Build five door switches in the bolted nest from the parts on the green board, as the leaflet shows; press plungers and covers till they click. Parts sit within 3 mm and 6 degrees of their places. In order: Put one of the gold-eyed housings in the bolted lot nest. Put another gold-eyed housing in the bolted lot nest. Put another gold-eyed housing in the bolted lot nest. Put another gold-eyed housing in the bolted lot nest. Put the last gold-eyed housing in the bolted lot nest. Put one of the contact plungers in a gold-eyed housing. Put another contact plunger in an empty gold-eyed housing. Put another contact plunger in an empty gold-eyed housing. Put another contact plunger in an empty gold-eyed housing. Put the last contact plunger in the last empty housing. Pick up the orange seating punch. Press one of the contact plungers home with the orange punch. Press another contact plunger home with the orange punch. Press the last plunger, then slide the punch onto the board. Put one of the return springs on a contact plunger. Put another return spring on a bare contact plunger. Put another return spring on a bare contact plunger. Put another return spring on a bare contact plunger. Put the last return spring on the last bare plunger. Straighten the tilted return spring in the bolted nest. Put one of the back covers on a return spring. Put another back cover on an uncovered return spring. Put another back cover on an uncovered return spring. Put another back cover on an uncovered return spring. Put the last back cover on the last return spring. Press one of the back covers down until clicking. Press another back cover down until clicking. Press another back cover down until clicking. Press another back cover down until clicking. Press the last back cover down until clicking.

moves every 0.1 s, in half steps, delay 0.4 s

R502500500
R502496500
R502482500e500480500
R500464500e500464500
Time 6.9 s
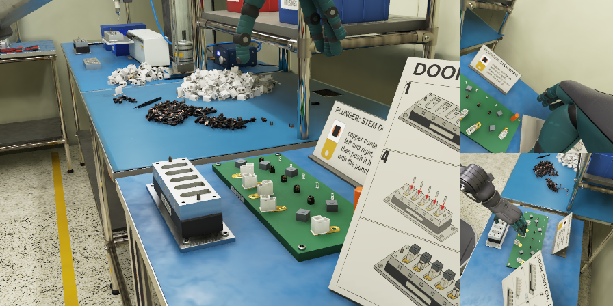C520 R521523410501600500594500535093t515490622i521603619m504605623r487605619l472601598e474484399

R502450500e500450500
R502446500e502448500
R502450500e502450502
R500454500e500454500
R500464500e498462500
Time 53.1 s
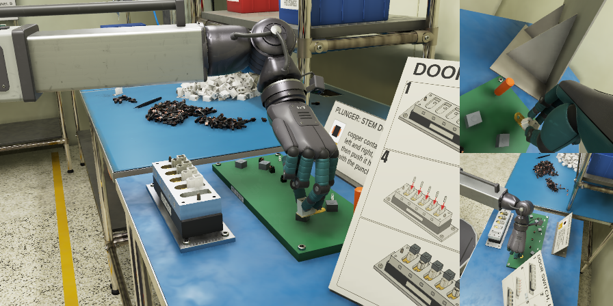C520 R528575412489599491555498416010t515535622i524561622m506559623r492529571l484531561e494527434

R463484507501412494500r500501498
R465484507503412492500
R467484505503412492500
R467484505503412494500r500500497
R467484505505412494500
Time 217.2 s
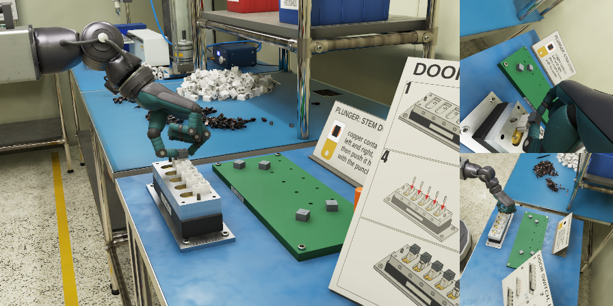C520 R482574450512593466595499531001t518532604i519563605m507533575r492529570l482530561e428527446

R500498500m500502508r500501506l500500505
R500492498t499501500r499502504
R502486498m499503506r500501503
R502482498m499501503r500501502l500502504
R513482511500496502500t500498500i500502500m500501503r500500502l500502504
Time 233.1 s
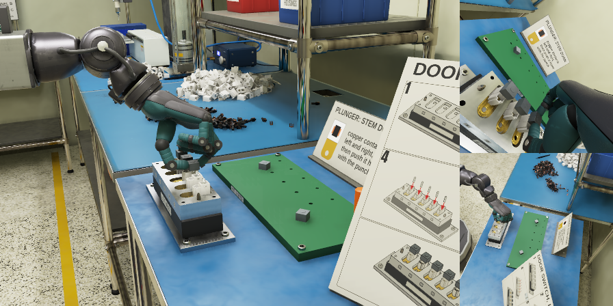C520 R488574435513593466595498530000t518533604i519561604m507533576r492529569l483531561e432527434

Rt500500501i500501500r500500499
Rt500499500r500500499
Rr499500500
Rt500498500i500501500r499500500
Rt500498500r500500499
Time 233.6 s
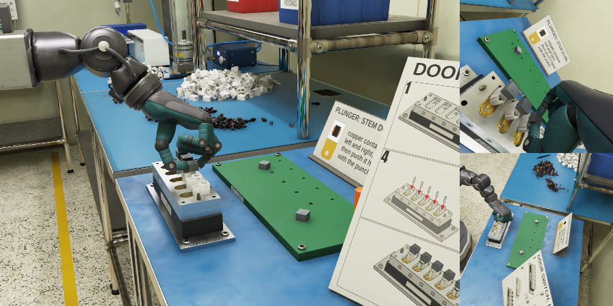C520 R488574435513593466595498530000t518533604i519561604m507533576r492529569l483531561e432527434

Rt500496500i499503501r500500499
hold
Rt500499500i500503500m500501504r500500503l500500502
Ri500502500m500500506
R502498498m500501506r500501503l500500502
R502492498m499502507r499501503l500500502
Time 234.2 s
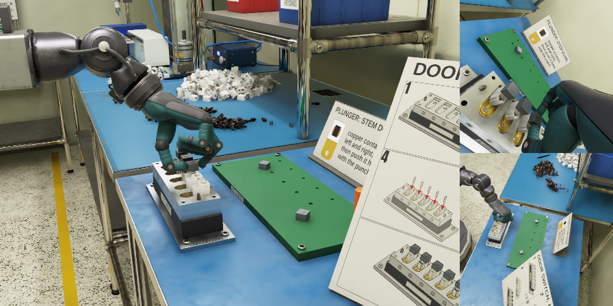C520 R488574435513593466595498530004t518530604i518564605m507533576r492529569l483531561e432527434

R502486500m499503505r499501503l500500502
R502482500m500501503r500501503l500501504
R517482494500494502500t499498500i499501500m500501502r500501503
R548484482502484502500r500501503
R573492473502472500500t500499500l499501502
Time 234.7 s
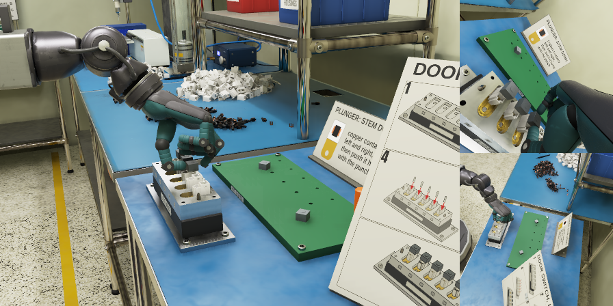C520 R488573435513593466595498530007t518529604i518567605m507534583r492530573l483531563e432527434

R581506468502466500500i500501500l499501504
R577518469500464500500
R573524471500462500500l500500502
R571528473502462500500
R571530471502462500500
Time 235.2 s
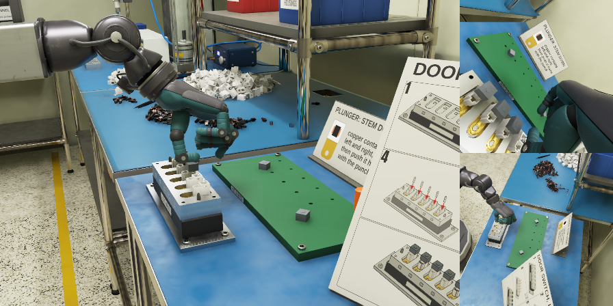C520 R496569432515594468591499540010t517527604i517568605m506536587r491531578l482532567e440523429

R573532471500462500500
R575534471500464500500
R569534474502470500500
R554534479502478500500
R533524487500486500500
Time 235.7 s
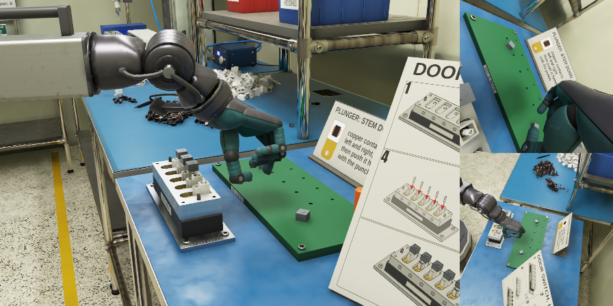C520 R515575425524594475573500568010t518527604i518569605m506536587r491531578l482532570e461528415

R515510493500494500500
R502502498
hold
hold
hold
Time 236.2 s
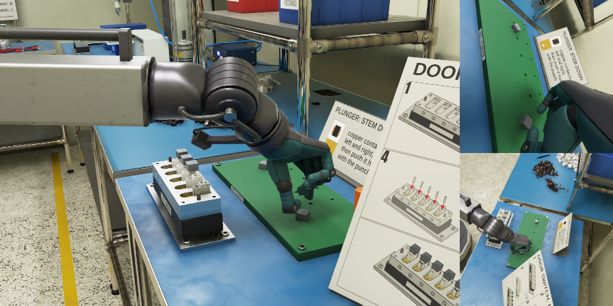C520 R531583419529594481554500584010t518527604i518569605m506536587r491531578l482532570e480535405

hold
hold
R500500502
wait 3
R502506500
R502514500
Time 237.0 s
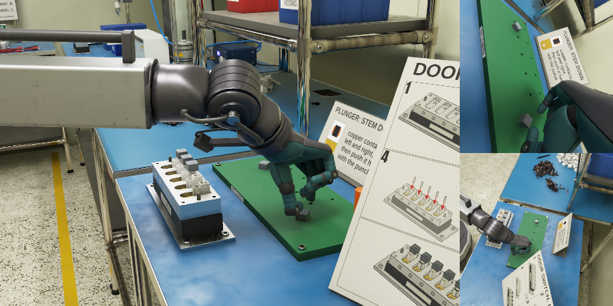C520 R531584419529594482554500584010t518527604i518569605m506536587r491531578l482532570e480535404

R502518500500498500500
R502518500
R500516498
R500512500
R500508500
R502506500
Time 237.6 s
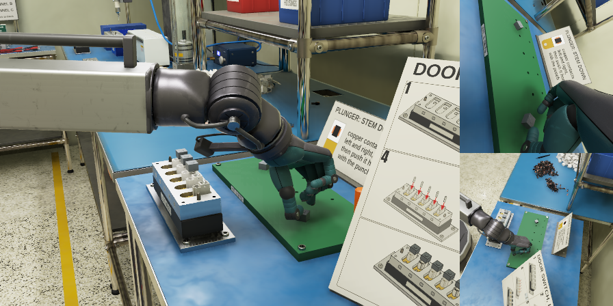C520 R531586419529594482554500584010t518527604i518569605m506536587r491531578l482532570e480537404

hold
hold
R500500500t500503500i500497500
Rt500505500i501495499
hold
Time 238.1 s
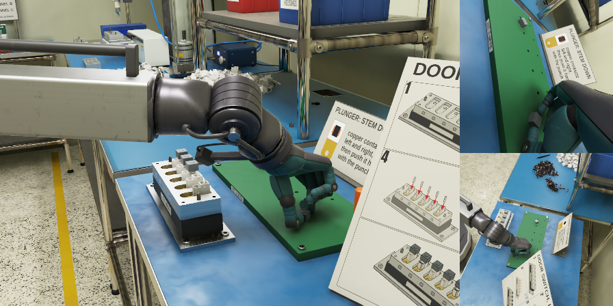C520 R531589419529594482553500585010t518527604i518568605m506536587r491531578l482532570e480539404

Ri501495499
Ri500496499
Rt500501500
Rt500499500i500499500r500500499
Rt500501499i500498499m500499496r500499496l501499497
R500498500m500498496
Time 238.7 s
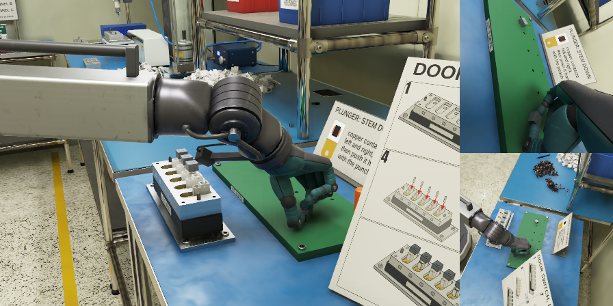C520 R531589419529594482553500585002t518532604i519563604m506536587r491531578l482532570e480539404

R500494500t500503499i500496499m500498496r500499496l502499496
R494482501500502500500m500498496r500499496l502499496
R480468504500506500500t500503499m500498496r500499496
R461458508500514500500i501496498m500499496r500499496l501500497
R445458513500526500500m500499497r500499496
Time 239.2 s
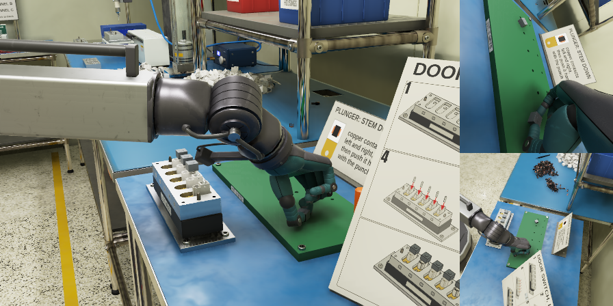C520 R531589419529594482553500585001t518532604i518561604m506535583r492531575l482531567e480539404

R438460514500532500500m500500497l500501498
R440464516500534500500
R444468515500534500500m500500498r500500497
R447470513500534500500
R447470513500534500500
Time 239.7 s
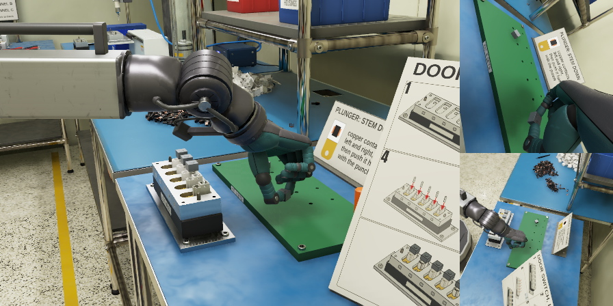C520 R522580421527594478564499577000t518533604i519561605m506533578r492529571l483531562e471532408

R447472513500534500500
R440478514498534502500
R434492516498534502500
R436502514500530500500
R447508511500522500500
